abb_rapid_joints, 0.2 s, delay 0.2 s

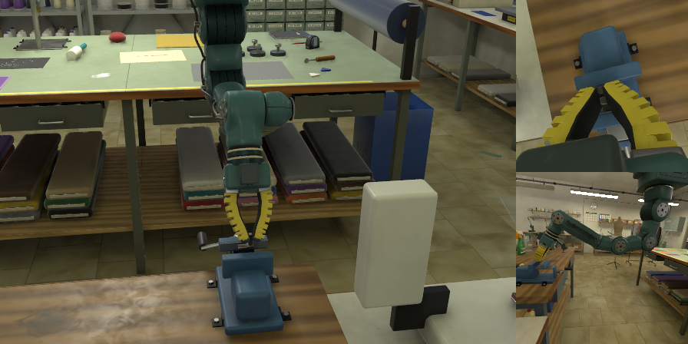R joints -6 9 60 49 -3 -87 5, 576 -11 118, 50 0 -86, 0 -100 0, 3. Torso joints 295. Base. Camera 1467 -145 656, -90 15 -41, 16 99 1
MoveAbsJ [-6.2,9.1,59.5,48.8,-3.1,-87.4,5.5], vmax, fine, tool0;
g_MoveTo 3.2;
Set_torso [294.7];
Set_base [0.0,0.0,0.0];

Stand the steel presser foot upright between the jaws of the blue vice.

MoveAbsJ [-6.2,7.4,58.2,49.2,-3.1,-84.7,5.6], vmax, fine, tool0;
g_MoveTo 0.2;
Set_base [-0.1,0.0,0.0];
